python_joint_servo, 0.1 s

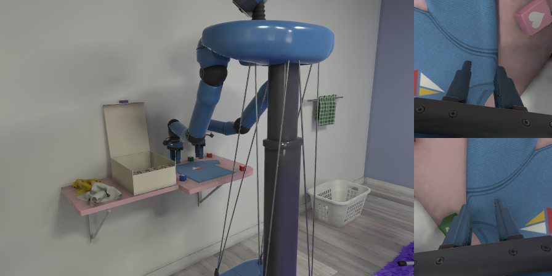R joints -16 31 65 0 -96 -64, 614 -64 45, -1 0 -100, -99 17 1, 36. L joints -11 29 69 0 -97 -69, 615 113 46, -1 0 -100, 98 17 -1, 36. Torso joints 704. Base. Camera -892 1002 556, 78 -59 -21, -60 -80 -1
right.servo_j([-0.285, 0.548, 1.135, -0.004, -1.675, -1.114])
right.gripper.move(0.036)
left.servo_j([-0.195, 0.513, 1.196, -0.003, -1.700, -1.203])
left.gripper.move(0.036)
torso.move(0.704)
base.move(0.000, 0.000, 0.000)

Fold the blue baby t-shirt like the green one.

right.servo_j([-0.285, 0.554, 1.093, -0.005, -1.635, -1.114])
left.servo_j([-0.194, 0.513, 1.163, -0.005, -1.660, -1.197])
